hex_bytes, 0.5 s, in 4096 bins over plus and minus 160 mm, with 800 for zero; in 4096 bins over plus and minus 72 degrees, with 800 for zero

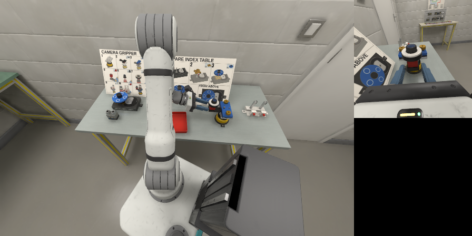R 167 517 495, 96 28 -9, -9 0 -100, 44. Base. Head -62 52. Camera 632, 0 79 62, 100 0 0

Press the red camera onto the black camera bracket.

84C7FE90A8008008009A5800800800800800
